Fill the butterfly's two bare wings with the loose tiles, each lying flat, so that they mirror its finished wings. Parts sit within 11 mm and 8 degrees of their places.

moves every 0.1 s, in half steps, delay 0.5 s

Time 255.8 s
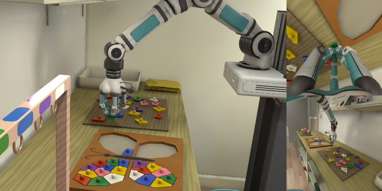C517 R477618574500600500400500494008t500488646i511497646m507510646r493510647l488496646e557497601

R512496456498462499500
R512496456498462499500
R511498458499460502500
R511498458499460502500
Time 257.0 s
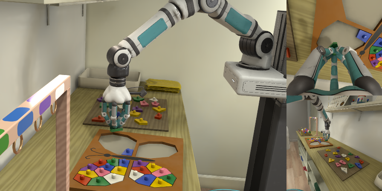C517 R483618545501600500442501419008t500488646i511497646m507510646r493510647l488496646e559502587

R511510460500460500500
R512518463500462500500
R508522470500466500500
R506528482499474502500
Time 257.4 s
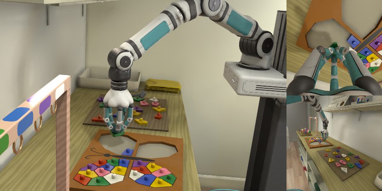C517 R485619536501600500464500407008t500488646i511497646m507510646r493510647l488496646e560505582

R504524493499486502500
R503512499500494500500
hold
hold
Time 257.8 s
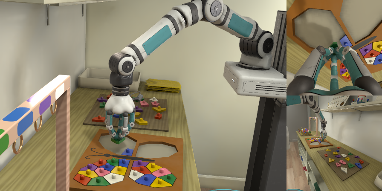C517 R487622527501600500493500400008t500488646i511497646m507510646r493510647l488496646e560511577

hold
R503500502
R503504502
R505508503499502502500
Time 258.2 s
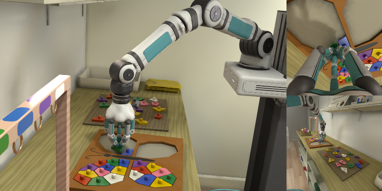C517 R487626525500600501503500400008t500488646i511497646m507510646r493510647l488496646e560513576

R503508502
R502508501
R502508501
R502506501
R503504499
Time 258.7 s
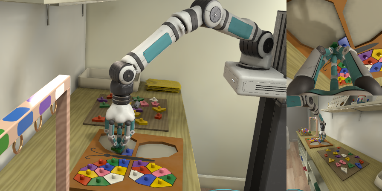C517 R488628525500600500502500400008t500488646i511497646m507510646r493510647l488496646e560513576

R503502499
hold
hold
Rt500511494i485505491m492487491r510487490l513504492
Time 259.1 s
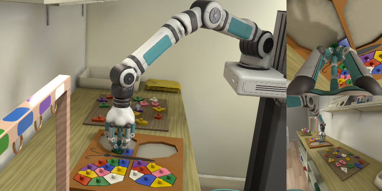C517 R488630525500600500502500400008t500488646i511497646m507510646r493510647l488496646e560515576

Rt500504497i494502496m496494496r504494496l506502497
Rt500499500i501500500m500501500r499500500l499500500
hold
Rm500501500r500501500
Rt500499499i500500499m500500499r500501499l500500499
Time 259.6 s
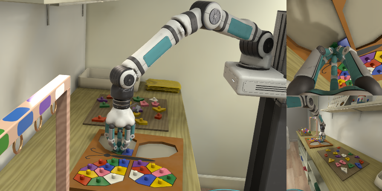C517 R488631525500600500502500400008t500488646i511497646m507510646r493510647l488496646e560515576

Rt500498499i502499499m501501499r499502499l498499499
Rt500494500i506498500m503504500r497504500l495498500
Rm504504500r497504500l494498500
Rt500497501i504499501l497499501
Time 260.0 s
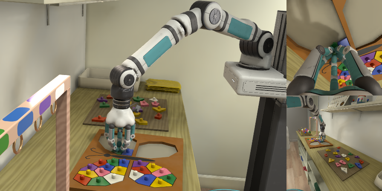C517 R488630525500600500502500400012t500486647i513496647m508512647r491512647l486496646e560515576

Rm501501500r499501500
R503482502500498500500
R504460505500496500500
R514452531
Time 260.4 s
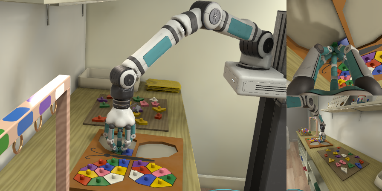C517 R488631525500600500502500400020t500482646i517495646m510514646r489515646l483494646e560515576

R529458570500496500500
R538472594
R542486600500496500500
R542496603
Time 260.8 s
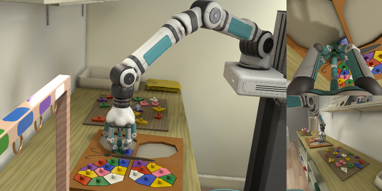C517 R488627525500600500503500400023t500481647i518494647m511515646r488516646l481494647e560512576

R542498603501496498500
R543498601
R543498601500496500500
R542496603
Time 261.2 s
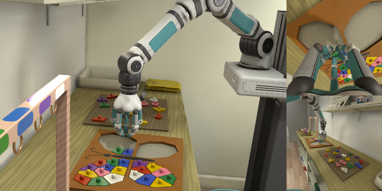C517 R495621543499600500506500400023t500481647i518494647m511515646r488516646l481494647e564496585

R542496603501498498500
R542498603501496498500
R543498601
R543498601502496501500
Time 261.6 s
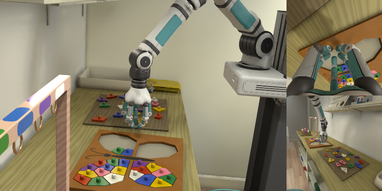C517 R505621567499600499509499400023t500481647i518494647m511515646r488516646l481494647e568485595

R542498603
R542498603500496500500
R543498601
R539502596501496498500
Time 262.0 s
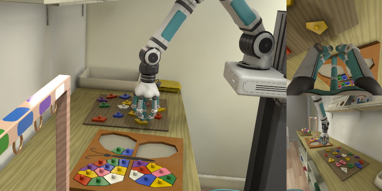C517 R513621586500600499511499401023t500481647i518494647m511515646r488516646l481494647e572477606

R537506588
R528514564502496501500
R517520538502496501500
R507516516
